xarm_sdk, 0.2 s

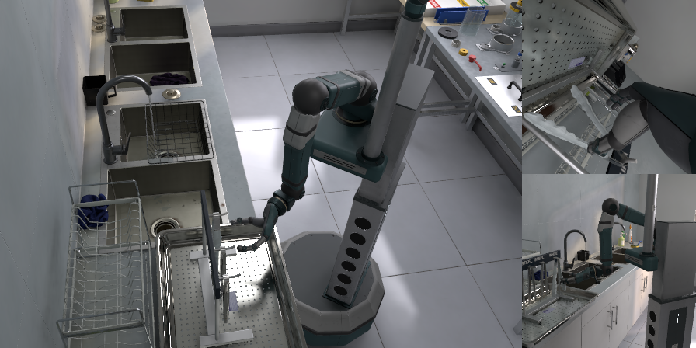R 203 539 169, 75 66 -9, -67 74 -10, 77, tips 15 0 125, 23 93 126, 6 93 125. Base. Camera -214 1374 1376, 28 -65 -71, -89 -45 7
arm.set_servo_cartesian([203.1, 538.7, 168.9, -132.5, 82.2, -90.8])
arm.set_gripper_position(686)
arm.move_thumb(14.8, 0.5, 124.6)
arm.move_index(23.3, 93.0, 125.6)
arm.move_middle(6.3, 93.0, 125.1)
base.move(0.0, 0.0, 0.0)

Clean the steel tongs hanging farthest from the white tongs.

arm.set_servo_cartesian([194.9, 531.5, 168.8, -129.7, 82.5, -87.5])
arm.set_gripper_position(691)
arm.move_thumb(14.7, 0.7, 125.0)
arm.move_index(23.4, 92.9, 125.6)
arm.move_middle(6.2, 93.2, 125.4)
